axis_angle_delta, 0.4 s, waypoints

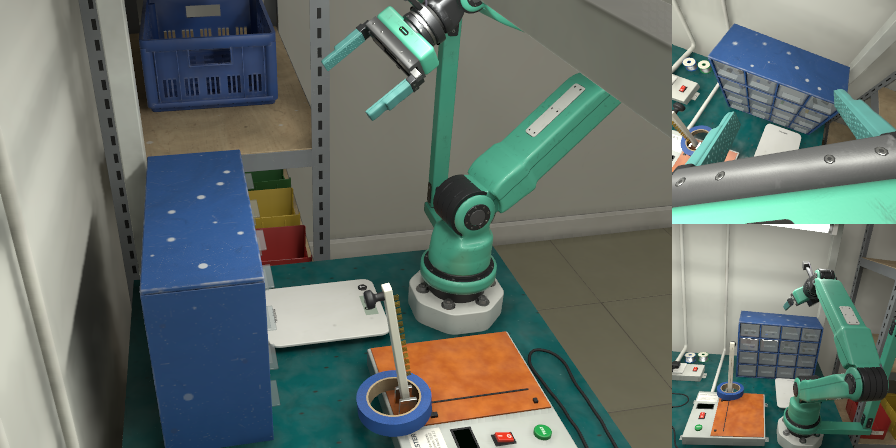R 211 36 466, 82 14 -56, 39 -85 36, 110. Camera 436 1078 864, -16 -84 -51, -98 19 0

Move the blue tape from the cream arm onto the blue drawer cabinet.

position: -0.6 2.4 -3.9; rotation: -0.73 -0.04 0.68 53.8; gripper: 8.5
